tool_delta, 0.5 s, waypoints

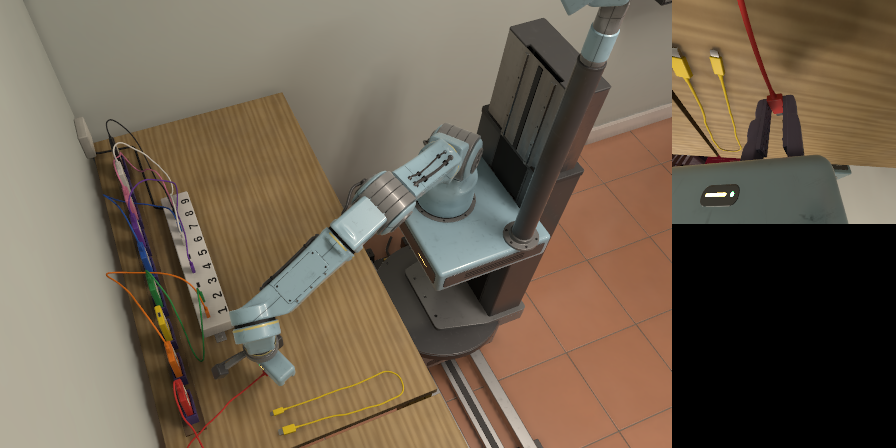R -139 1246 556, 2 100 0, -69 1 72, 15. Base. Camera 1303, 0 80 60, 100 0 0

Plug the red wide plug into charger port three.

R452515452503558487485 B500500500
